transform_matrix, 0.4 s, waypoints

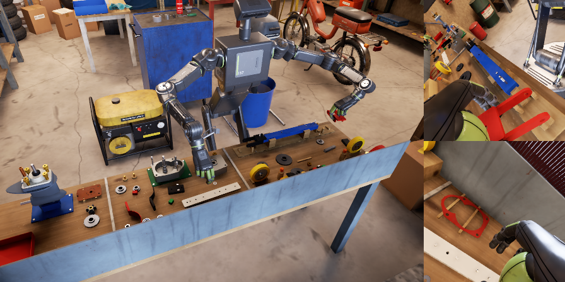R 578 -436 125, 0 0 -100, 100 4 0, 52, tips 15 13 124, 23 80 125, 6 80 125, -10 40 66, -22 39 60. L 424 424 138, 0 -1 -100, 21 98 -1, 45, tips 14 -15 124, 24 -75 126, 6 -75 126, -10 -43 56, -22 -41 51. Base. Camera 1438 -772 1089, -71 30 -64, 37 93 1
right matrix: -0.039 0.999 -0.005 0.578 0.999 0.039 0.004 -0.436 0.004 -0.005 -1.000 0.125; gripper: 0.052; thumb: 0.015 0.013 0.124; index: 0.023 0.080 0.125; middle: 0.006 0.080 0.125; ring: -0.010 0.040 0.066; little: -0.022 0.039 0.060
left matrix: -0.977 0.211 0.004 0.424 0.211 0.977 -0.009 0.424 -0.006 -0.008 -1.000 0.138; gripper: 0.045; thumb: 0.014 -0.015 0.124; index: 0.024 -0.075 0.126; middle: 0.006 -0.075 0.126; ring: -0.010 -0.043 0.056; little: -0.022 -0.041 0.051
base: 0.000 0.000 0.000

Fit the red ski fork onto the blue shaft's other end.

right matrix: -0.039 0.999 -0.005 0.576 0.999 0.039 0.004 -0.407 0.004 -0.005 -1.000 0.069; little: -0.021 0.039 0.060
left matrix: -0.730 0.684 0.001 0.400 0.684 0.730 -0.010 0.386 -0.007 -0.007 -1.000 0.146; gripper: 0.030; thumb: 0.018 -0.043 0.118; index: 0.023 -0.061 0.123; middle: 0.006 -0.060 0.121; ring: -0.011 -0.042 0.056; little: -0.021 -0.041 0.052
